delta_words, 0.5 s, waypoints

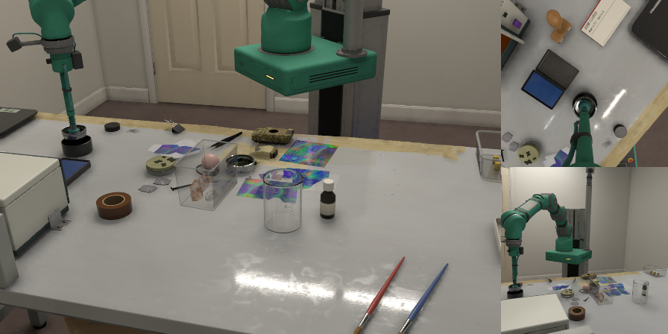R -429 499 1207, 0 100 0, -49 0 87, 0. Camera 539, -1 44 90, 100 3 0

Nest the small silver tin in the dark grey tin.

R down 30 away 1 tipaway 0
